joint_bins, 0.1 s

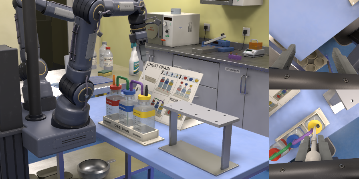R joints -6 -1 12 100 -27 81 51, 384 -234 1228, 16 -9 -98, -50 -87 0, 16. L joints 8 5 14 105 -22 73 -34, 381 254 1142, 0 -1 -100, -72 -69 1, 74. Torso joints 589. Base. Camera -694 -1498 1534, 61 75 -26, 78 -63 1

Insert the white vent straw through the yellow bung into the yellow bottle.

129 129 127 133 127 122 129 16 128 128 128 128 128 128 128 172 128 128 128 128
